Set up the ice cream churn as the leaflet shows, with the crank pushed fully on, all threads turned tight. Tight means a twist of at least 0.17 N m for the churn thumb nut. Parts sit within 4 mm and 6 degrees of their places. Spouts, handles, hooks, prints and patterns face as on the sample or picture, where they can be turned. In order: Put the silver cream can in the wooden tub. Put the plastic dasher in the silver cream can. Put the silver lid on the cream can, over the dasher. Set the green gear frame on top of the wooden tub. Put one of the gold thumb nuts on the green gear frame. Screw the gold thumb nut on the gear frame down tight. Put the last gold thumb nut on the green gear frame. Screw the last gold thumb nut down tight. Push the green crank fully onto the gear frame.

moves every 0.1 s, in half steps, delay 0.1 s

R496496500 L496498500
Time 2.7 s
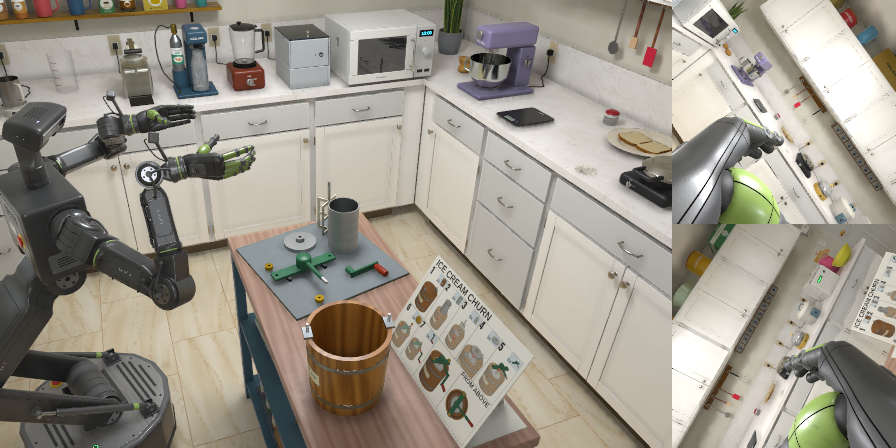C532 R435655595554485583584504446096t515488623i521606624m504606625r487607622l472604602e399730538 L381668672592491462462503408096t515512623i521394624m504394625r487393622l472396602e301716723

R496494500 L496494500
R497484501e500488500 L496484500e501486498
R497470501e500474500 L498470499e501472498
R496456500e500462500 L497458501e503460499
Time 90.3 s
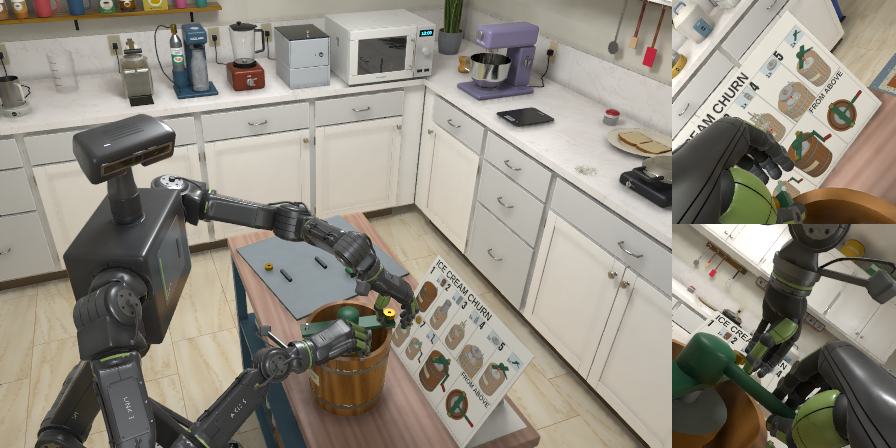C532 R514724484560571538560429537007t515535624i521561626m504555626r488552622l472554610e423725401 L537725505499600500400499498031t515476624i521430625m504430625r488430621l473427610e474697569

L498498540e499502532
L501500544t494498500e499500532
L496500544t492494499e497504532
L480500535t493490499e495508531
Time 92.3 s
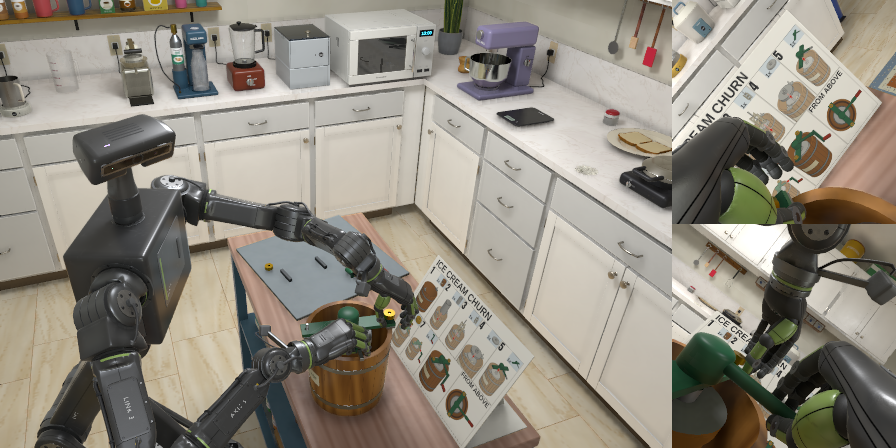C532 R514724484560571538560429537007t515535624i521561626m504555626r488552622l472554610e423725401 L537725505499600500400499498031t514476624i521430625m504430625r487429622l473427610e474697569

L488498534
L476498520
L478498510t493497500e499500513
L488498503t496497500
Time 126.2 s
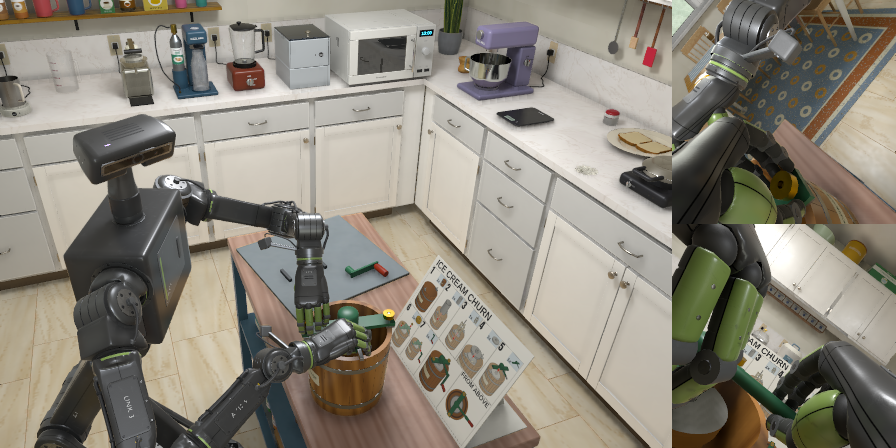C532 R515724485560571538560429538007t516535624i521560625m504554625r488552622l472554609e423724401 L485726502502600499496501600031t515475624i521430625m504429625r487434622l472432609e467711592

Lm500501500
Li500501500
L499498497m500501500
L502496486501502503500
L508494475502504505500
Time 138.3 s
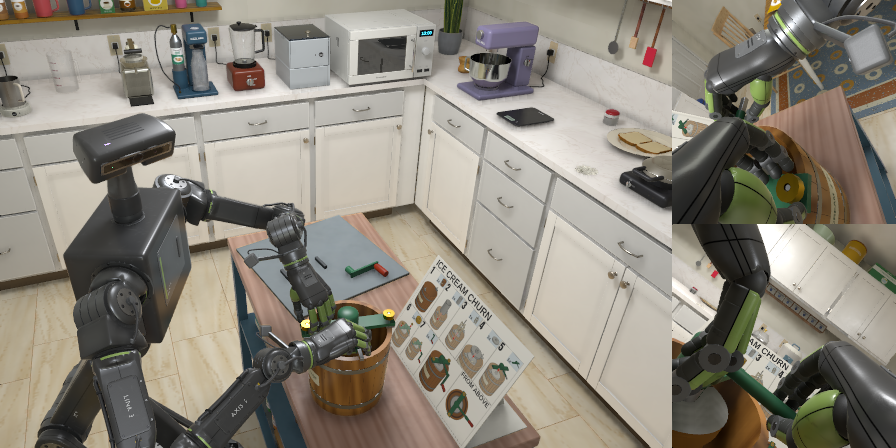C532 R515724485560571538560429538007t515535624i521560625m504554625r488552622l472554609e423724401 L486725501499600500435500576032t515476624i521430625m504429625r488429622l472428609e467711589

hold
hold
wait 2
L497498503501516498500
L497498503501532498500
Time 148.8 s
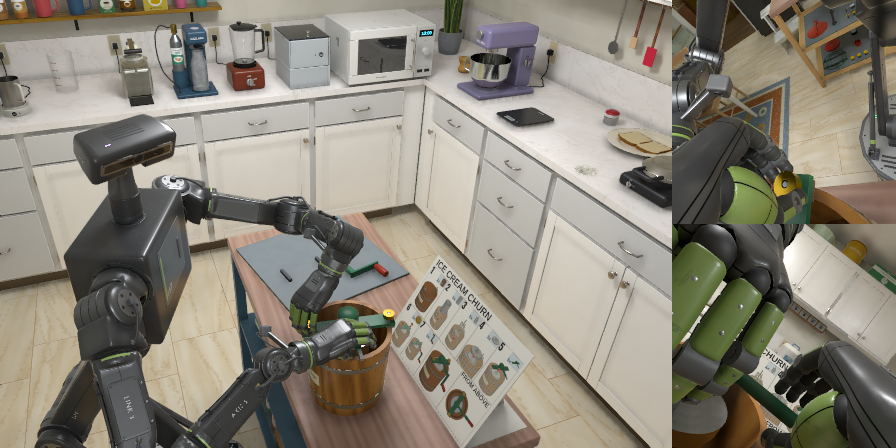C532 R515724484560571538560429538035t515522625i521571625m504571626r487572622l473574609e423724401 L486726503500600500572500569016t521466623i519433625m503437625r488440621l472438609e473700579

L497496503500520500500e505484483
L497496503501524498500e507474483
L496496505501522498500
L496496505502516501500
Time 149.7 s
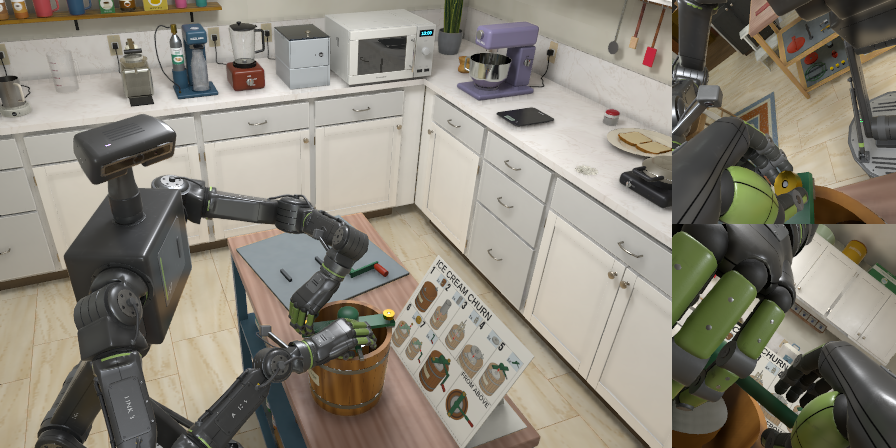C532 R515724484560571538560429538035t515522625i521571625m504571626r487572622l473574609e423724401 L486726502499600500582500557015t523465623i518433625m503437625r488440621l472438609e474697576

Lt499503500i500497500m500496500r500496500l500496500
Lt498505500i500495500m500494500r500494500l500494500
Lt494513500i501490500m501489500r500489500l500489500
Lt493513501i502494500m501490500r500490500l500490500
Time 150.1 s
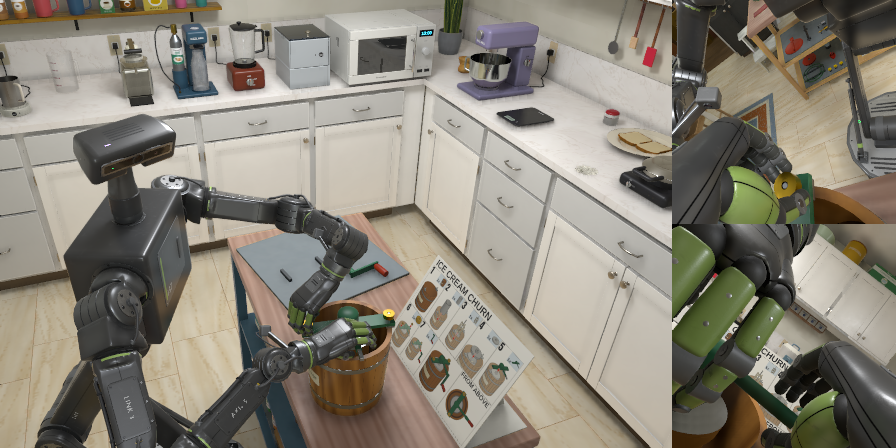C532 R514724485560571538560429538035t515522625i521571625m504571626r487572622l473574609e423724401 L486725503500600500583500556022t523469623i518430625m502433625r488437621l472435609e474697576

R499498502 Lt494508501i502499500m501494500
Lm501500500
Lt498500500i501503500
Ll500499500
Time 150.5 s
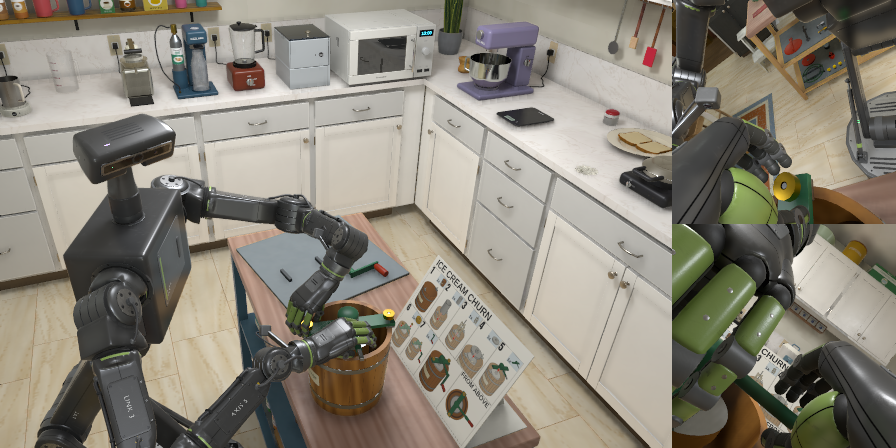C532 R515724485560571538560429538035t515522625i521571625m504571626r487572622l473574609e423724401 L486725503499600501583500556040t516480624i520425625m503425625r488427621l472425609e474697576

hold
L498496504
L497482501e503478503
L498464499498500499500e506456507
L502444505495496496500
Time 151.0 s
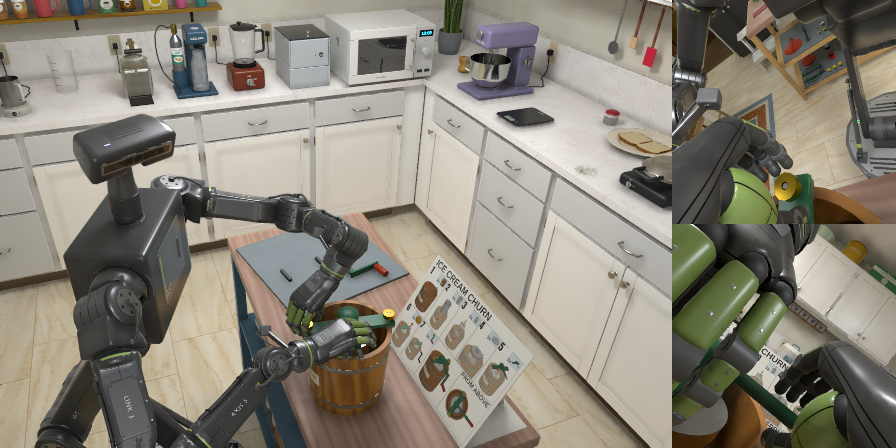C532 R515724485560571538560429538035t515522625i521571625m504571626r487572622l473574609e423724401 L486724503499600501583500556038t515480624i521427625m504426625r488427621l472424609e474695576

L506434516492490494500
L513448530485482489500
L521474542481476483500
L525492548479474482500
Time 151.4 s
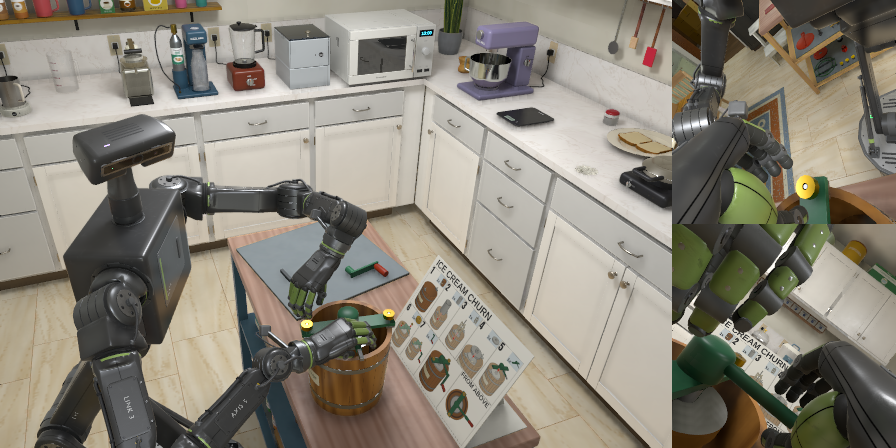C532 R514723484560571538560429538035t515522625i521571625m504571626r487572622l473574609e423724401 L488713505505600494578500562038t515480624i521427625m504426625r488427621l472424609e474688582

L526498546479474482500
L524502545479472482500
L522502544481472483500
L522502544481472483500
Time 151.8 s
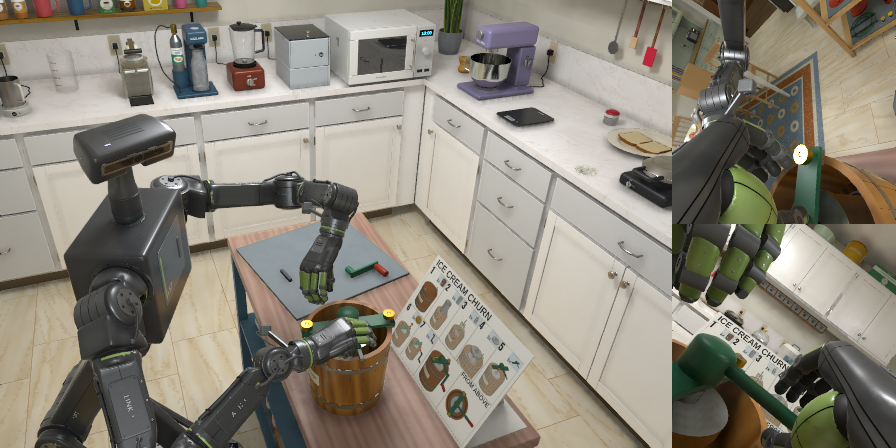C532 R515723485560571538560429538035t515522625i521571625m504571626r487572622l473574609e423724401 L495712515521596482564501577038t515480624i521427625m504426625r488427621l472424609e469693600

L523502547481472483500
L523506547480470485500
L523506547480470485500
L523506547482470486500
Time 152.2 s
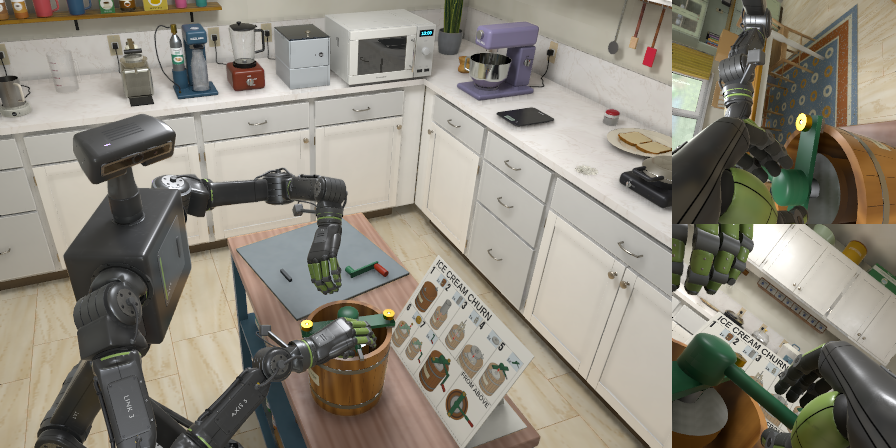C532 R514723485560571538560429538035t515522625i521571625m504571626r487572622l473574609e423724401 L501713524537589475546506589038t515480624i521427625m504426625r488427621l472424609e460698615

L522506544482470486500
L522508544481468488500
L521510546483468488500
L523510547483468488500
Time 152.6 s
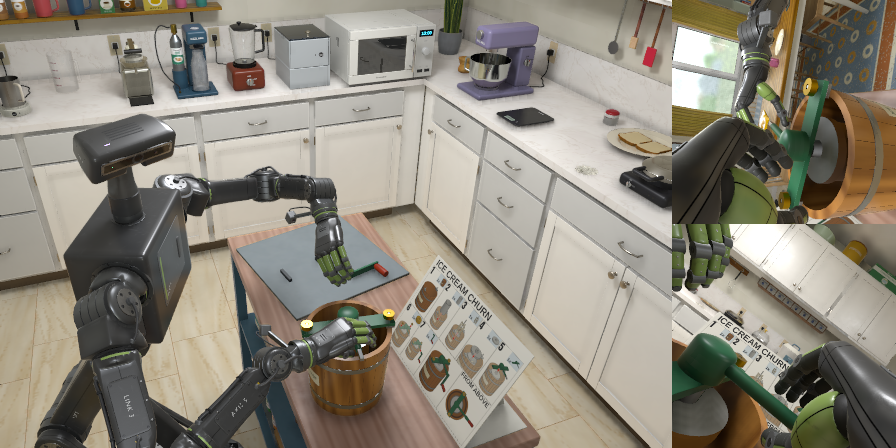C532 R514723485560571538560429538035t515522625i521571625m504571626r487572622l473574609e423724401 L507714534552581473525515596038t515480624i521427625m504426625r488427621l472424609e449703626

L522510544484468491500
L522510544483466493500
L520510545483466493500
L520512545483466493500
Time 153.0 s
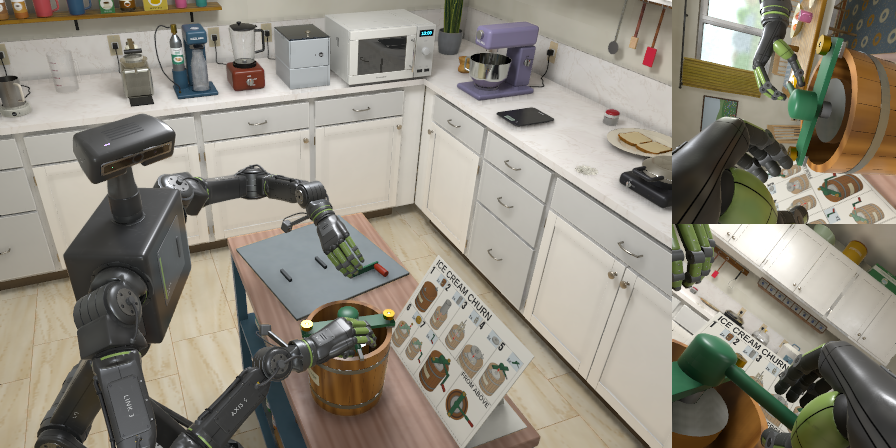C532 R514723485560571538560429538035t515522625i521571625m504571626r487572622l473574609e423724401 L513717544563574478502526596038t515480624i521427625m504426625r488427621l472424609e438705634

L522514544485466494500
L522514544486466496500
L521514546486466498500
L520516545484464497500
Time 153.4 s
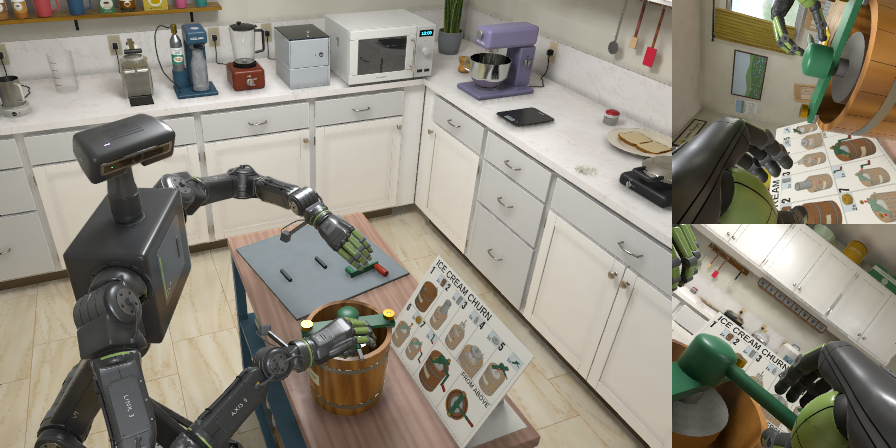C532 R514723485560571538560429538035t515522625i521571625m504571626r487572622l473574609e423724401 L518720555571570488479538590038t515480624i521427625m504426625r488427621l472424609e430708638

L520518545485464500500
L520516545485464500500
L520516545486464503500
L520520545485464504500
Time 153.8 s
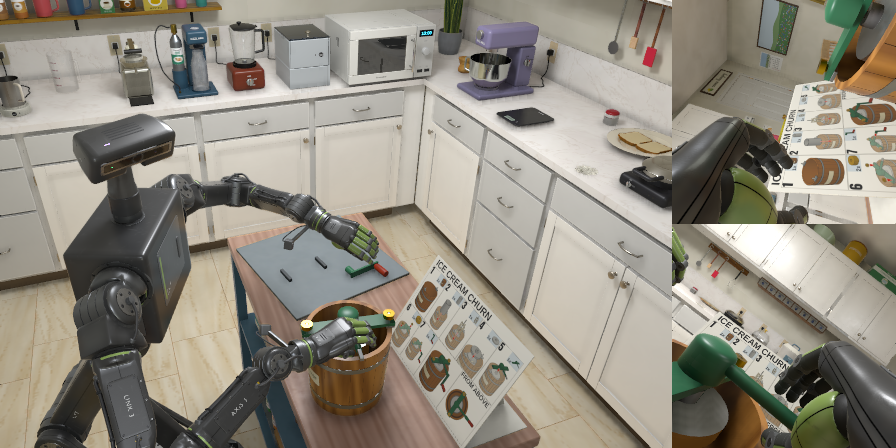C532 R514723485560571538560429538035t515522625i521571625m504571626r487572622l473574609e423724401 L523724565573569499456548576038t515480624i521427625m504426625r488427621l472424609e424716637

L520520545485464504500
L520520545487464505500
L520520545486464507500
L518520545485466509500
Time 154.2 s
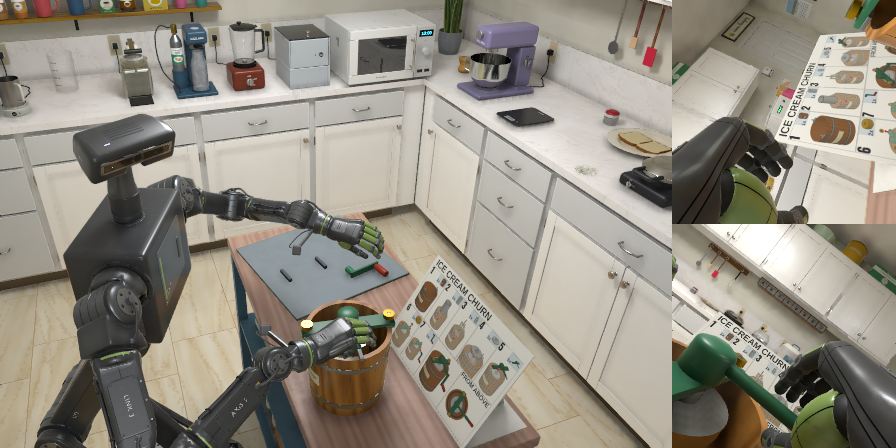C532 R515723485560571538560429538035t515522625i521571625m504571626r487572622l473574609e423724401 L527729576569572510436553556038t515480624i521427625m504426625r488427621l472424609e422726632

L516520544487466510500
L518520545486466512500
L516522544484468511500
L516522544484468511500
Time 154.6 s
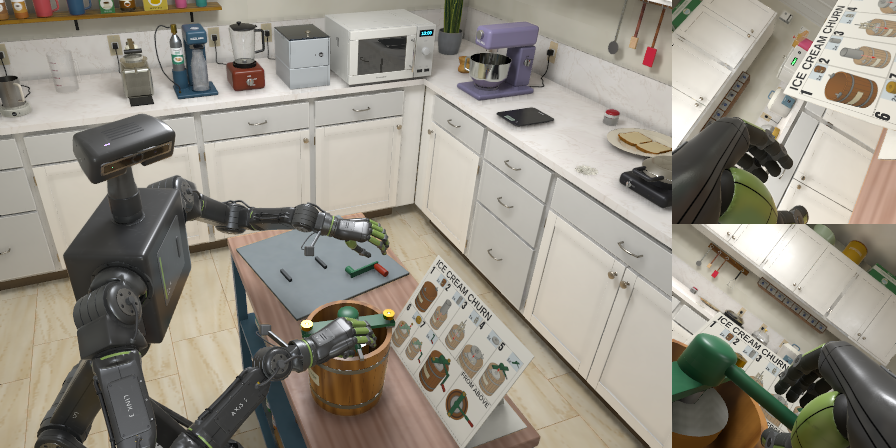C532 R515723485560571538560429538035t515522625i521571625m504571626r487572622l473574609e423724401 L531734586559579518421553531038t515480624i521427625m504426625r488427621l472424609e423733625

L515524546485468515500
L516522544485468515500
L514522543485468515500
L514522543484470517500
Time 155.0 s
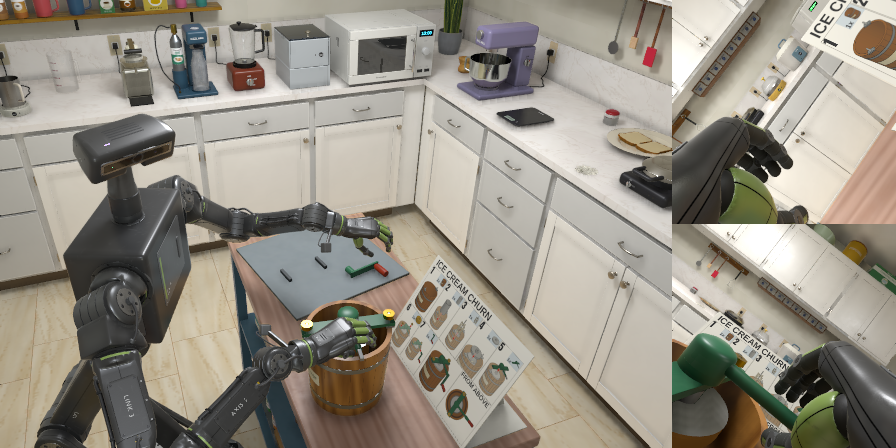C532 R515723485560571538560429538035t515522625i521571625m504571626r487572622l473574609e423724401 L535740596546587520411546504038t515480624i521427625m504426625r488427621l472424609e427736620

L514522543484470517500
L511524544484470517500
L511526544483472519500
L511526544483472519500
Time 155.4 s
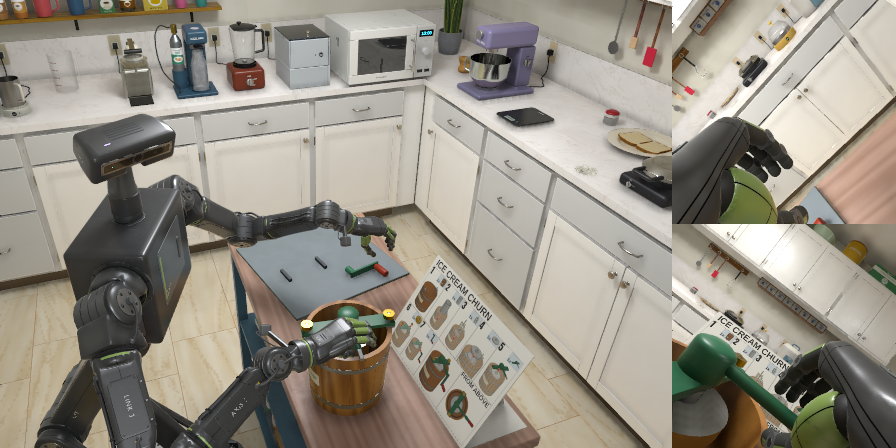C532 R515723485560571538560429538035t515522625i521571625m504571626r487572622l473574609e423724401 L537746606529594518408533478038t515480624i521427625m504426625r488427621l472424609e433736615

L512526542483472519500
L512528542482474521500
L510532542482474521500
L508546538486478518500
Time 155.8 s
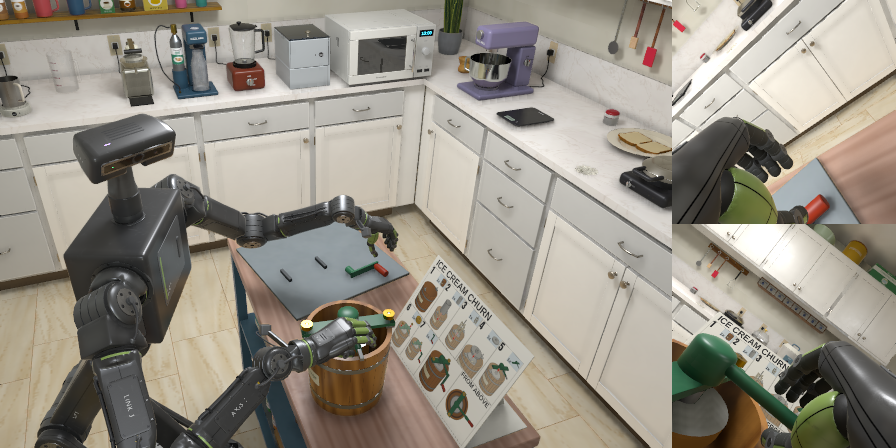C532 R515723485560571538560429538035t515522625i521571625m504571626r487572622l473574609e423724401 L540753615511599509411514456038t515480624i521427625m504426625r488427621l472424609e440733612

L505560528489482515500
L503554519492488508500
L499536506
L497520501500500500500
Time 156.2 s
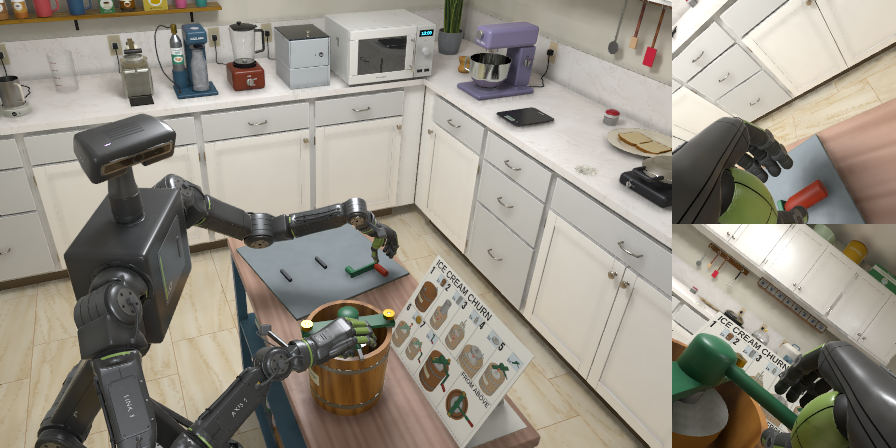C532 R515724485560571538560429538035t515522625i521571625m504571626r487572622l473574609e423724401 L541764621500600500417500444038t515480624i521427625m504426625r488427621l472424609e445732608

hold
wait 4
L498496499
hold
hold
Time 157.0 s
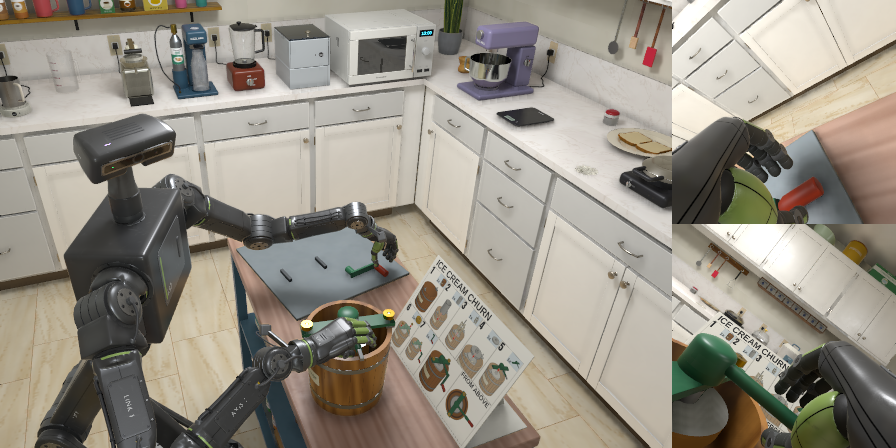C532 R515723485560571538560429538035t515522625i521571625m504571626r487572622l473574609e423724401 L541767621500600500417499444038t515480624i521427625m504426625r488427621l472424609e445732608

L498496499
hold
L498498499r500501500l500502500
L497510501500498500500t500494499i500503499m500501500
L499522502t500498500i500502500m500502500
L499532502t500492499i500504500
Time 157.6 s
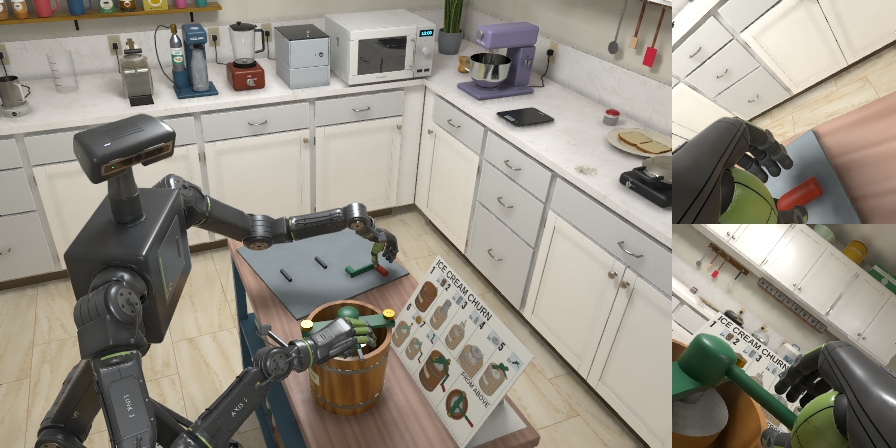C532 R515723485560571538560429538035t515522625i521571625m504571626r487572622l473574609e423724401 L541769621499600500418499443035t515478624i521428625m504427625r488427621l472426609e445732608

L498534499t500501500i500499500m500499500
L496530498i500499500m500501500
L498522499t500504501
L498512499m500501500
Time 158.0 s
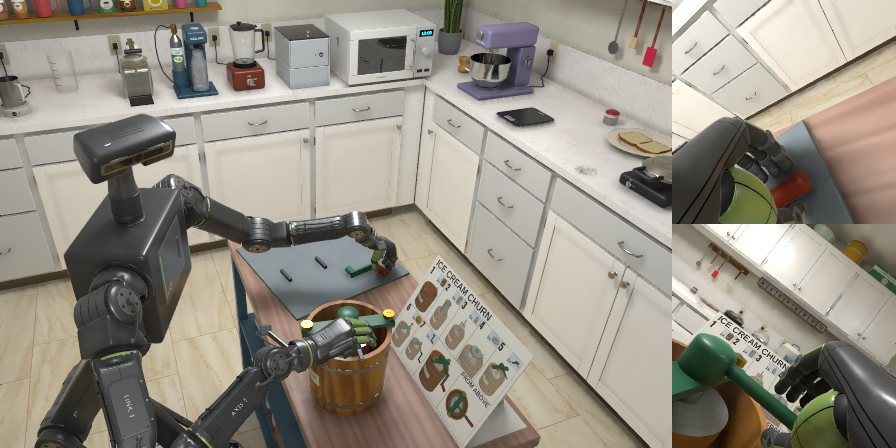C532 R515723485560571538560429538035t515522625i521571625m504571626r487572622l473574609e423724401 L541776621499600500418499443033t515477624i521428625m504428625r488428621l472426609e444734606

hold
hold
hold
Lt500488500i500511500m500511500r500511500l500512500
hold
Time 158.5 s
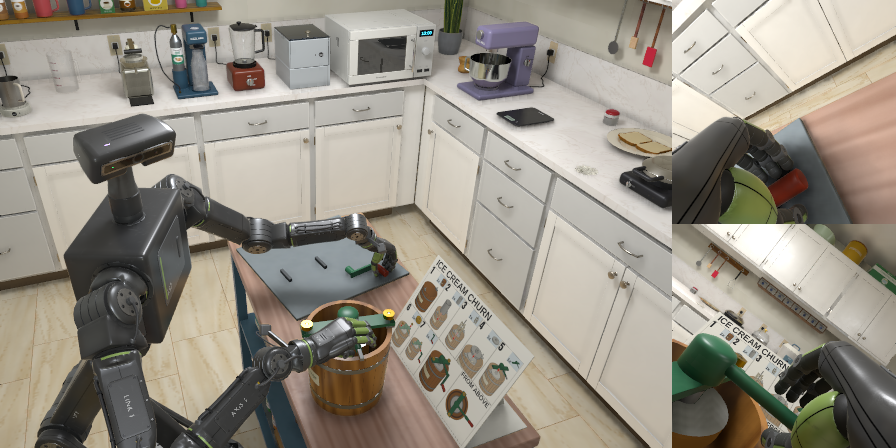C532 R515723485560571538560429538035t515522625i521571625m504571626r487572622l473574609e423724401 L541777621500600500418499443034t515478625i521428625m504429625r488428621l472426609e444734606

Lt500487500i500512500m500512500r500512500l500512500
Lt500497499i500500499m500499500r500504500l501503500
Lt501487495i500503498m500500498r500501500
Lt502478491i499508496m500502497r500502499
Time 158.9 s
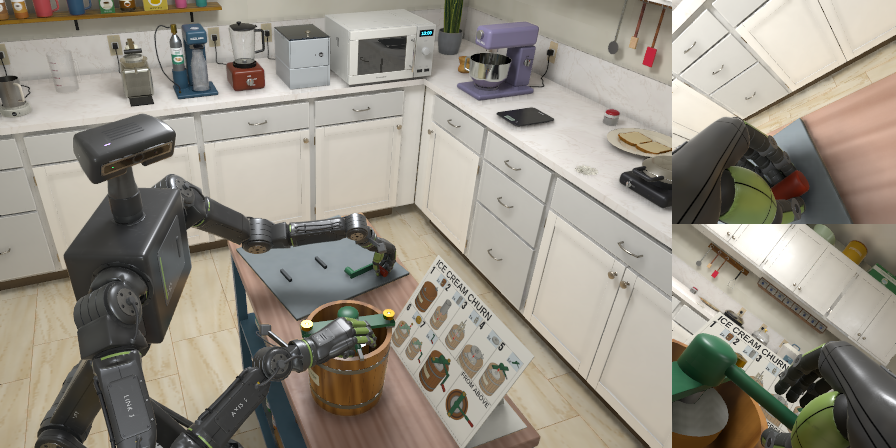C532 R515723485560571538560429538035t515522625i521571625m504571626r487572622l473574609e423724401 L541777621499600500418499443019t515471625i521437626m504437626r488438622l472438609e444734606

Lt502476490i499512496m500505497r500503499l500499500
Li499514496m501507498l500501500
Lt501479492
Lt500479492i500515495r501504499
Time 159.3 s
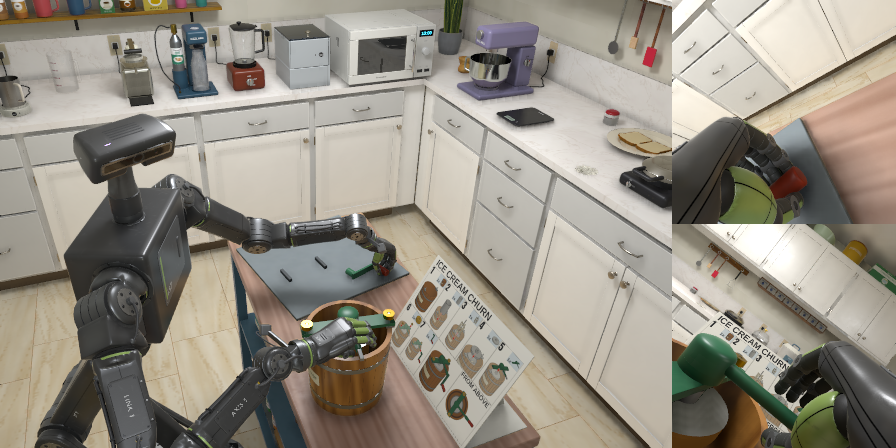C532 R515723485560571538560429538035t515522625i521571625m504571626r487572622l473574609e423724401 L541777621500600500418500443016t517467623i521435625m504436625r487438622l473438609e444734606

hold
hold
Rt500496500i500504500m500504500r500504500l500504500 L498486499
L498472499
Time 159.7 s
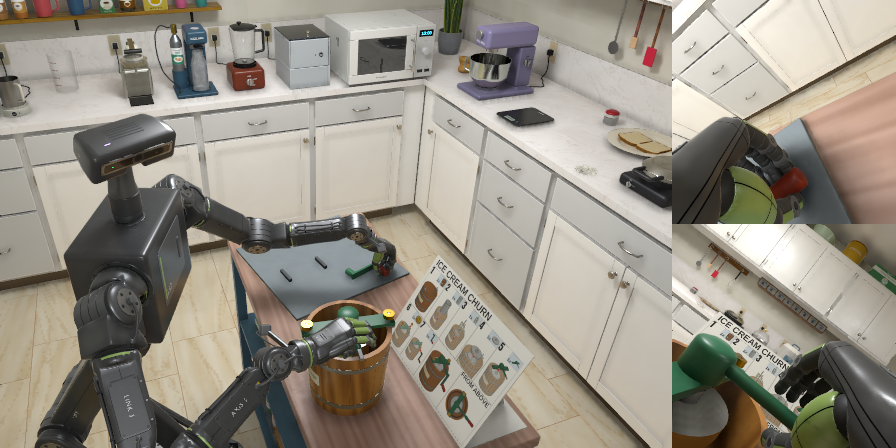C532 R515723485560571538560429538035t515522625i521571625m504571626r487572622l473574609e423724401 L541777621499600500418499443016t517468624i521436625m505437625r488438622l473439609e444734606

L497458501
L498448499
L497440497498500499500
R496496498 L493434495494502498500
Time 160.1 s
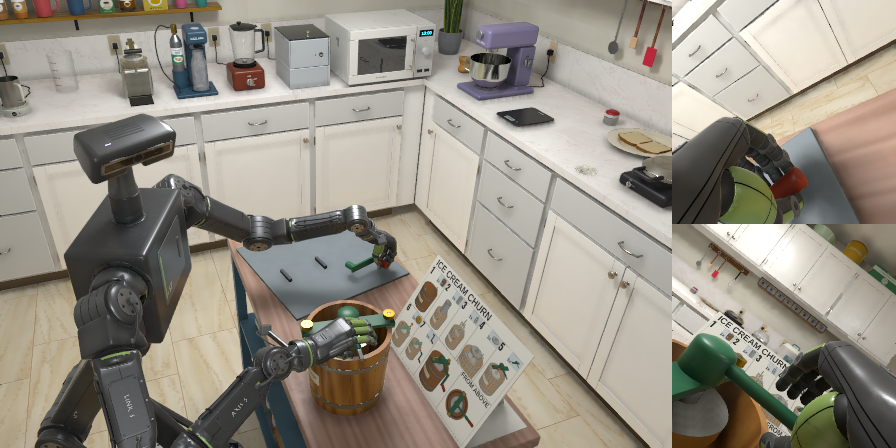C532 R515723485560571538560429538042t515518625i521575625m504575626r487576622l473577609e423724401 L541768621500600500418500443016t516468624i521436625m505437625r488438622l473439609e445733607

R493482497 L489428491492506494500
R490466493500502500500 L487424486488508493500e496488520
R486450492 L484426478484510491500e494490519
R485440496499502497500 L481430474482512490500
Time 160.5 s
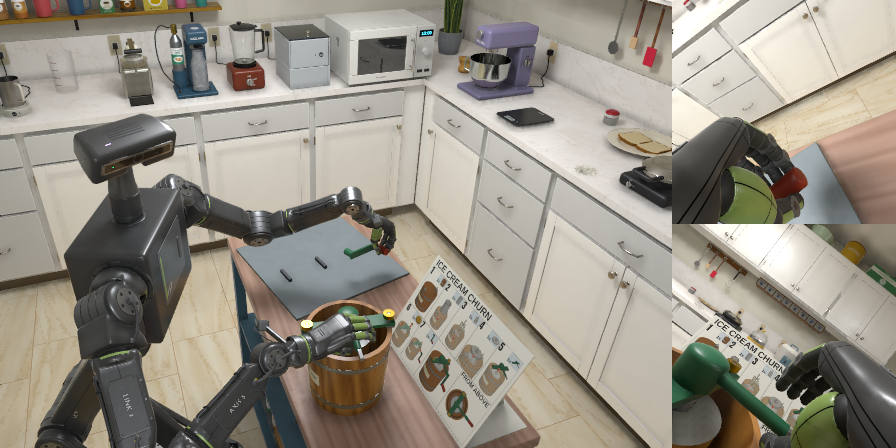C532 R513719484560571537560429537042t515518625i521575625m504575626r487576622l473578609e423723400 L539753618504600492415500447016t516468624i521436625m505437625r488438622l473439609e444731611

R483430514495500491500 L477432473481512489500
R483428539490496483500 L479432473481512489500t499478492i499513496r500505498
R485442565486494477500 L479434473479514489500
R487460581484492471500 L479434473479514489500
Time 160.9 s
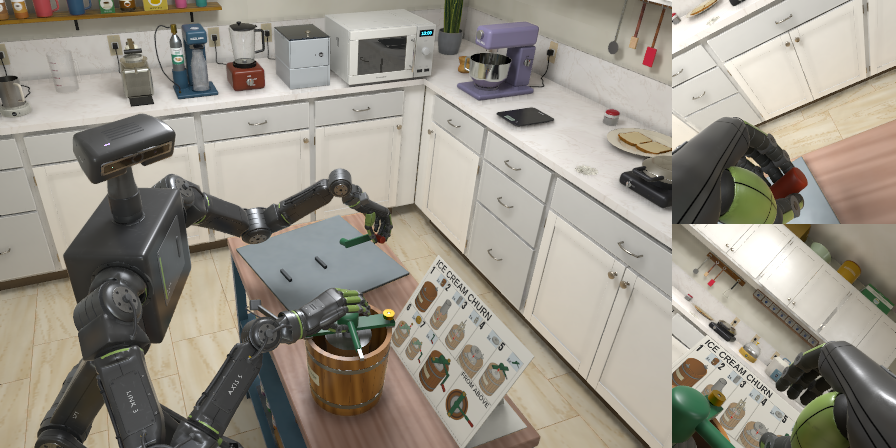C532 R510704489566567535553426542042t515518625i521575625m504575626r487576622l473578609e429719400 L535738612511597478411500455016t516468624i521436625m505437625r488438622l473439609e442730614

R487470586484492467500 L479436473479514489500
R482472586482494466500e551524563 L477434473479514489500
R480472583481494468500 L478434471481512489500
R479474580481492468500 L480432472481512488500
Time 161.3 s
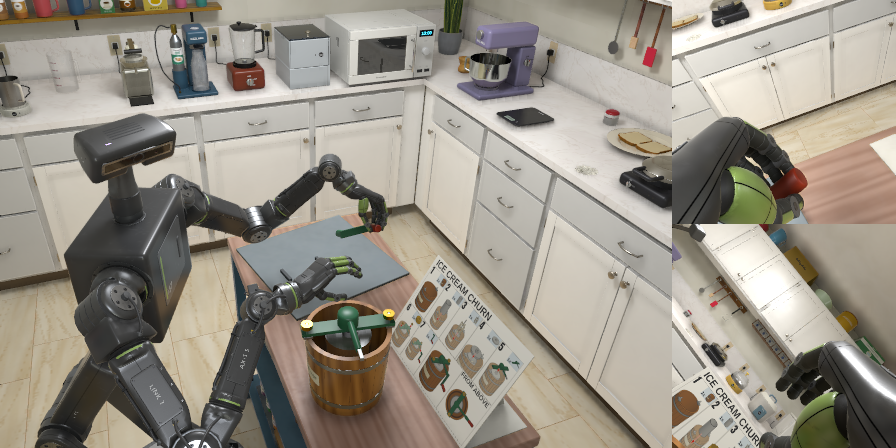C532 R508697508579554530532422554042t515518625i521575625m504575626r487576622l473578609e440725413 L531725606517591461407502464016t516468624i521437625m505437625r487439622l473439609e441730615

R478478577483492469500 L480432472480514487500
R474480576484492467500 L478434471479514489500
R472482575482492466500 L478434471479514489500
R471484572481492468500 L480434470479514489500
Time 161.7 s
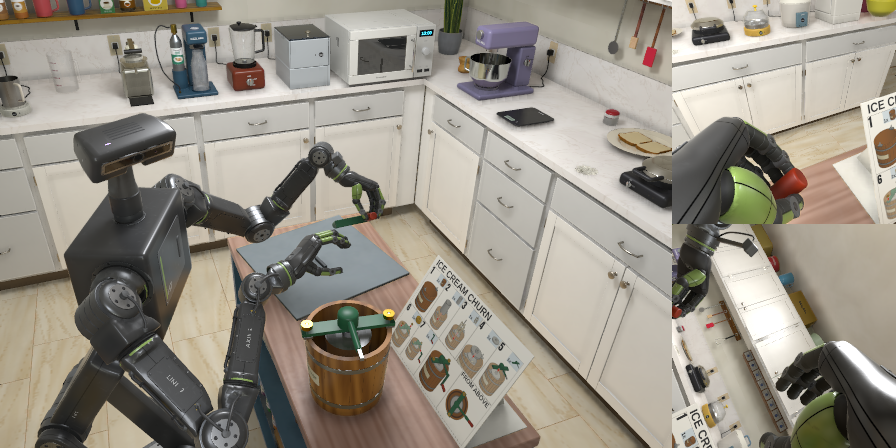C532 R503692526588537529510425566042t515518625i521575625m504575626r487576622l473578609e449728427 L527710599520582446404506473016t516468624i521437625m505437625r487439622l473439609e443729614

R469484572483492469500 L480434470481512489500
R466484568483492469500 L479434469481512488500
R463488567481492468500 L479434469480514487500
R461490566482492466500e521490542 L480434470479514489500
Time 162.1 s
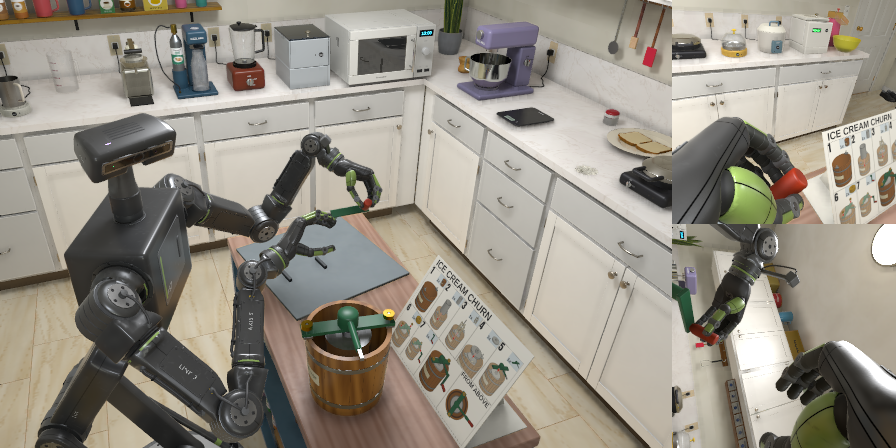C532 R497689542594519530489436576042t515518625i521575625m504575626r487576622l473578609e454728439 L523696592522571433402512481016t516468624i521437625m505437625r487439622l473439609e446728612

R459492565484492467500e521488542 L480434470479514489500
R458494562483492469500e519486541 L480434470480514487500
R457494560481492468500 L479434469481514488500
R453494558481492468500 L479434469481512489500t499478492m500505498
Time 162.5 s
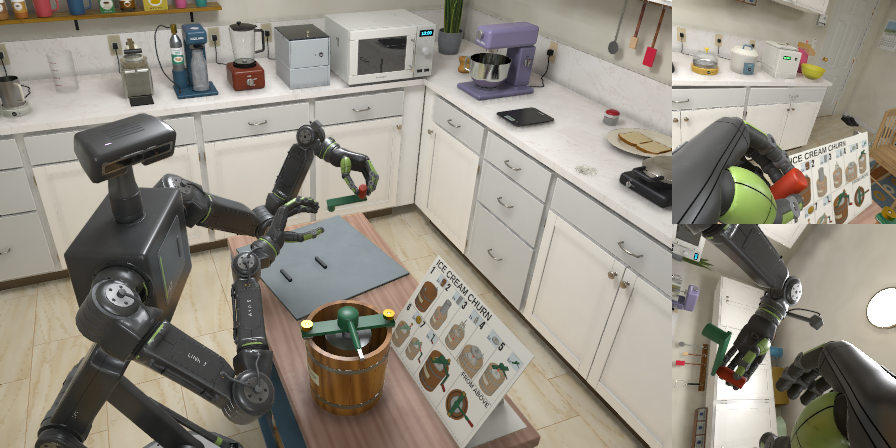C532 R488687556594499534470451582042t515518625i521575625m504575626r487576622l473578609e458726448 L519682586520557420402519489016t516468624i521437625m505437625r487439622l473439609e450726609

R449498557483492469500 L480438470481512489500
R456498557483492469500 L481442472481512489500
R490492554486494477500 L484448476484510491500
R522486549491496485500 L487456479486508492500
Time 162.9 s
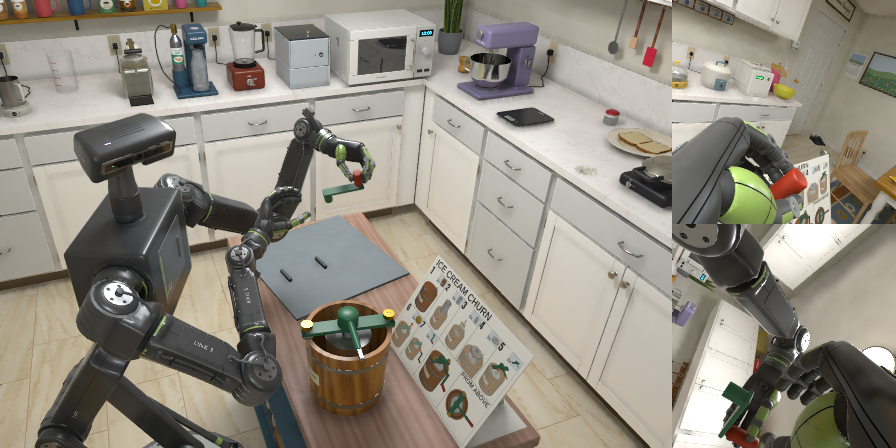C532 R479686570590482540456472585042t515518625i521575625m504575626r487576622l473578609e462723457 L515668579516544412403525495016t515468624i521437625m504437625r487438622l473439609e455723605

R535486535497498492500 L490466483490508493500
R530490517499498497500 L493476486493506495500
R515492504 L493484491
L493492495498500499500
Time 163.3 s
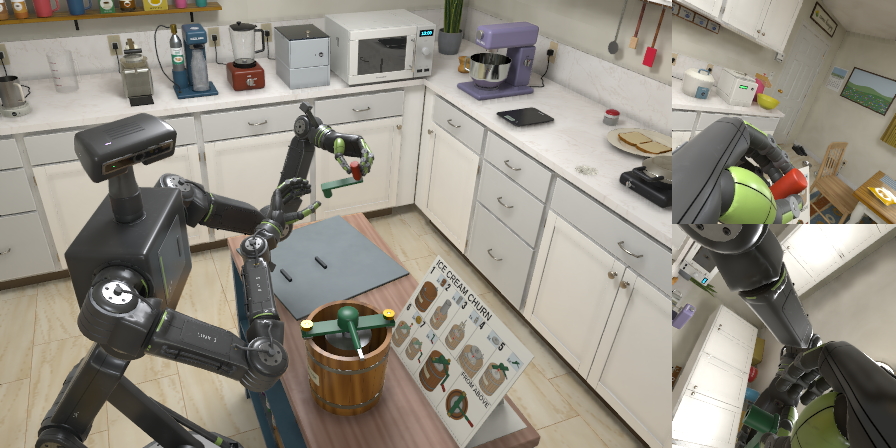C532 R486684577588479542453476585042t515518625i521575625m504575626r487576622l473578609e464718463 L514662576514537408404529498016t515468624i521437625m504437625r487438622l473439609e457721602

hold
R496498498
hold
hold
